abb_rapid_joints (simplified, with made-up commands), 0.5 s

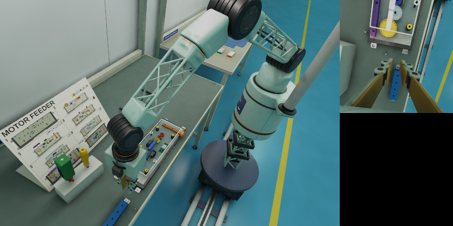R joints -47 61 75 1 45 154, 670 697 877, -1 0 -100, -96 30 1, 23. Torso joints 219. Base. Camera 538 1105 1705, 2 -73 -68, -98 -15 13
MoveAbsJ [-47.3,61.1,74.8,0.6,44.6,154.1], v10, fine, tool0;
g_MoveTo 23.2;
Set_torso [218.9];
Set_base [0.0,0.0,0.0];

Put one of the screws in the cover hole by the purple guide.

MoveAbsJ [-45.1,64.1,71.9,0.1,43.9,157.2], v150, fine, tool0;
Set_base [0.0,-0.3,0.0];
